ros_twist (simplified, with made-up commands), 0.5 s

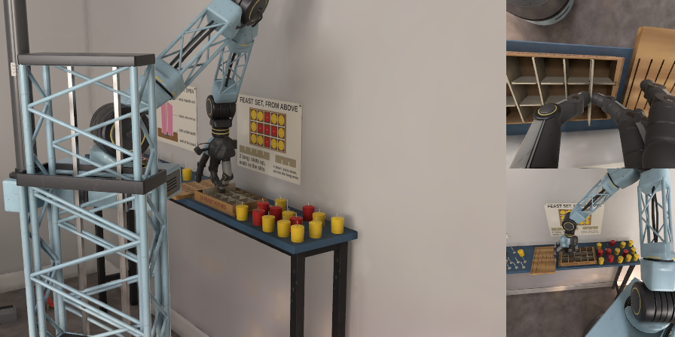R 637 -79 59, 11 6 -99, 64 76 12, 0, tips 0 -11 175, 30 95 176, 0 9 177, -30 95 176. Camera -1497 -778 609, 94 26 -22, 26 -97 0

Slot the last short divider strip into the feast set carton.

twist: {linear: {x: 0.001, y: -0.002, z: -0.024}, angular: {x: 0.07, y: -0.03, z: 0.00}}
gripper: {position: 0.000}
thumb: {thumb_x: 0.000, thumb_y: -0.023, thumb_z: 0.010}
index: {index_x: 0.000, index_y: 0.000, index_z: 0.000}
middle: {middle_x: 0.000, middle_y: 0.032, middle_z: 0.017}
ring: {ring_x: 0.000, ring_y: 0.000, ring_z: 0.000}
